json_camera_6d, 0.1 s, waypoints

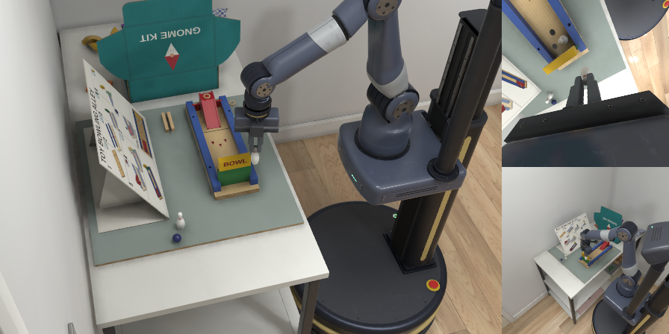R 12 -53 1700, -2 68 73, 100 1 2, 9. Base. Camera 1409, 2 -68 -73
{"arm": {"position": [0.012, -0.053, 1.700], "rotation": [-0.009, -0.729, 0.685, 1.000, 0.010, 0.024], "gripper": 0.009}, "base": [0.000, 0.000, 0.000]}

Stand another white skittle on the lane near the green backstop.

{"arm": {"position": [-0.006, -0.078, 1.710], "rotation": [-0.009, -0.731, 0.682, 1.000, 0.011, 0.025], "gripper": 0.000}, "base": [0.000, 0.000, 0.000]}
